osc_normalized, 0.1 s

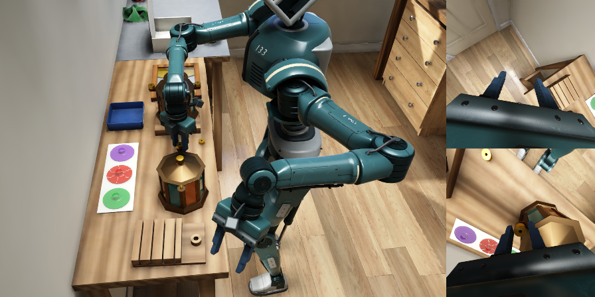R 377 120 150, 0 -1 -100, -76 65 0, 31. L 257 622 273, 29 31 -90, 73 -68 0, 60. Base. Camera 300 1080 1033, -5 -73 -69, -100 6 0

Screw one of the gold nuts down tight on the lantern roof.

[0.000, 0.000, 0.000, 0.000, 0.000, 0.012, 0.56, 0.000, 0.000, 0.000, 0.000, 0.000, 0.000, -0.09, 0.000, 0.000, 0.000]
